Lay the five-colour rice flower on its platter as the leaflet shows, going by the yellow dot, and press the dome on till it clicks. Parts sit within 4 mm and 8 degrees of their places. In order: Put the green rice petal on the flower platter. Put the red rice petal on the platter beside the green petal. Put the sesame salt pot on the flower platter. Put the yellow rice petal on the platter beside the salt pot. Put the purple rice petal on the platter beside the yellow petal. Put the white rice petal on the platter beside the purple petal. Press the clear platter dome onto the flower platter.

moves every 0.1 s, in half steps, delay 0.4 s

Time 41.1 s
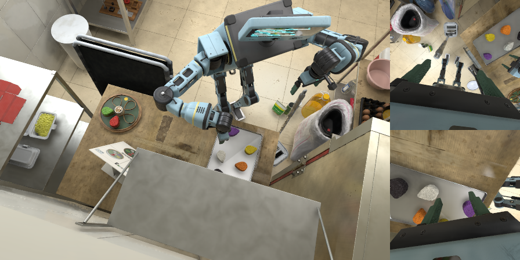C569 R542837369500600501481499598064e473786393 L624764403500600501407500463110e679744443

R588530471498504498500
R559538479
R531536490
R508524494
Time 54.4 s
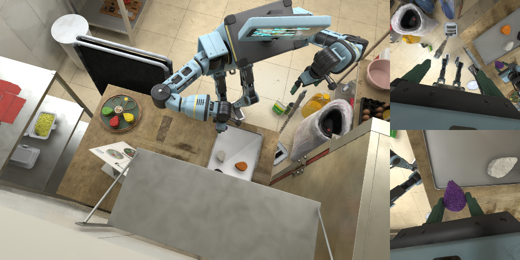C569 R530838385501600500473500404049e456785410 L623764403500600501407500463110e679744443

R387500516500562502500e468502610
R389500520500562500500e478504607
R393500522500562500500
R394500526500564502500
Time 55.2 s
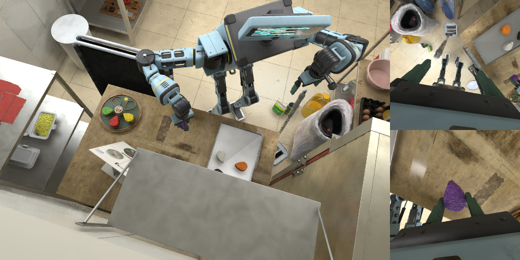C569 R480838391501600500407500464049e440784457 L624764403500600501407500463110e679744444

R395500548500562500500e514502569
R393500556500562500500e516500563
R392500560500562502500e517498557
R390500564502558502500e517498551
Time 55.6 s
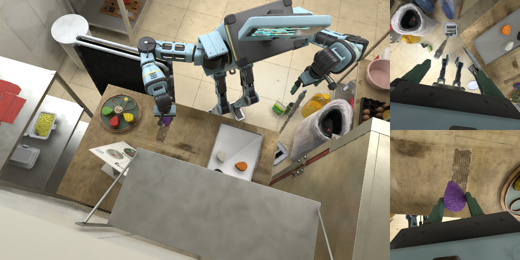C569 R458838399500600499400500510049e441784474 L624764403500600501407500463110e679744444

R390500564502554502500e516498543
R390504564500550502500e512500531
R398512558500542502500e509502521
R415520551500530502500e505508512
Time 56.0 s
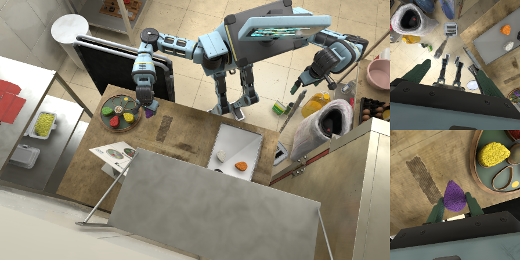C569 R434838411500600500415500553049e445784487 L624764403500600501407500463110e679744444

R440526537500520502500
R469528518500510502500
R488522505502504500500
hold
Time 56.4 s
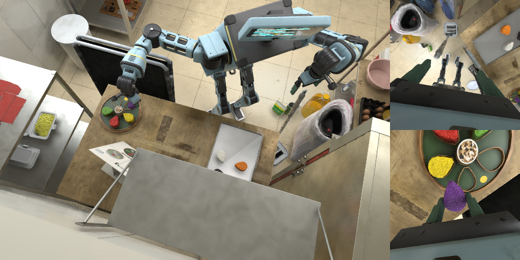C569 R413841423500600500436500577049e447784492 L624764403500600501407500463110e679744443

R500502500500500500500
hold
hold
hold
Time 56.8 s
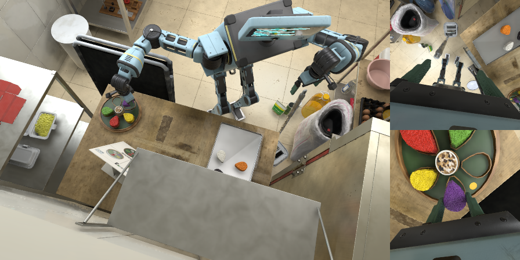C569 R408845425500600500440500580049e447786492 L624764403500600501407500463110e679744444

R502516500
R502532500
R500534500
R500528500e502516502
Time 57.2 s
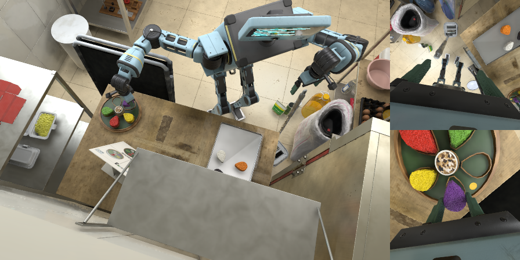C569 R408845426500600500440500580049e447786492 L624764403500600501407500463110e679744444

R500520500
R500516500
R500512500
R502510500
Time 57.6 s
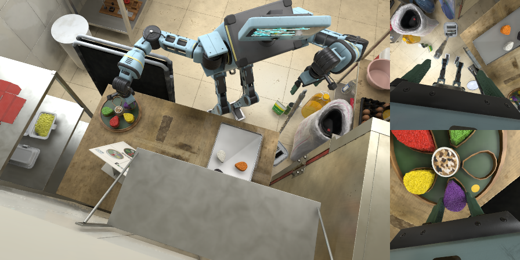C569 R408852426500600500440500580049e447788492 L624764403500600501407500463110e679744444

hold
hold
R500504500500500500515
hold
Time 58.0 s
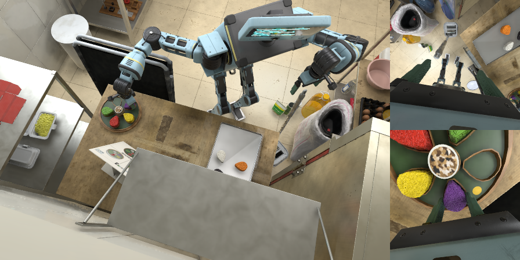C569 R408854426500600500440500580049e447789492 L624764403500600501407500463110e679744443

hold
hold
R500490500
R500474500
